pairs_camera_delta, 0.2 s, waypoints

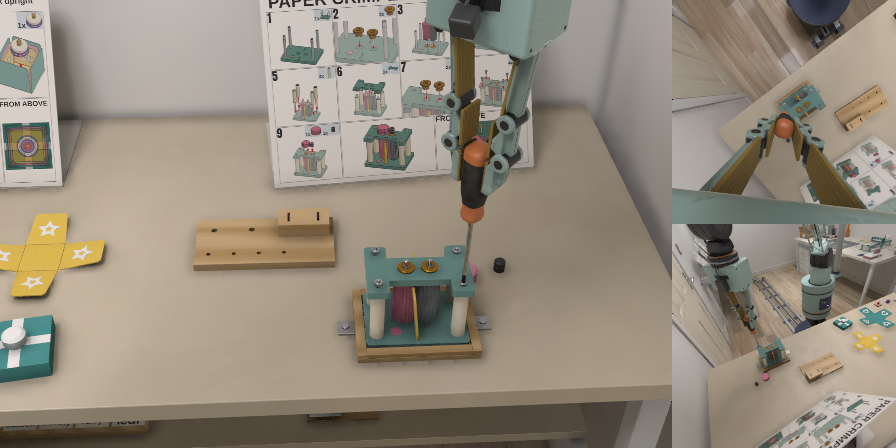R 159 -67 1008, 0 78 63, -75 -41 52, 28. Base. Camera 869, 0 -77 -63

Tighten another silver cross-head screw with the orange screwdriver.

position x=+0 y=-1 z=+0 rotation rx=+0.0 ry=-4.1 rz=-3.3 grip=-8 | base forward=+0 left=+0 turn_left=+0.0
